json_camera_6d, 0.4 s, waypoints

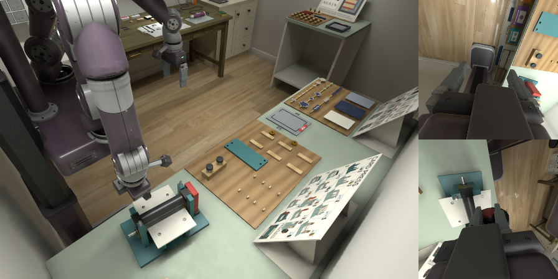R -215 145 721, -23 48 85, -61 -75 25, 29. L -139 -245 1020, -5 72 69, 70 52 -49, 94. Base. Camera 1679, 5 -72 -69
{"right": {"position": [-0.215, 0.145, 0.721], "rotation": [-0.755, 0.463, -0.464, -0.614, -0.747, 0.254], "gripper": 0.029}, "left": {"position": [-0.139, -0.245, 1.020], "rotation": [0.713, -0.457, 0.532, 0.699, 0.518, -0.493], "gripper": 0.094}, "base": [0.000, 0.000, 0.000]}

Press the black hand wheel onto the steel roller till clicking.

{"right": {"position": [-0.272, 0.206, 0.677], "rotation": [-0.808, 0.387, -0.444, -0.524, -0.817, 0.241], "gripper": 0.019}, "left": {"position": [-0.139, -0.245, 1.019], "rotation": [0.713, -0.456, 0.532, 0.699, 0.518, -0.492], "gripper": 0.094}, "base": [0.000, 0.000, 0.000]}
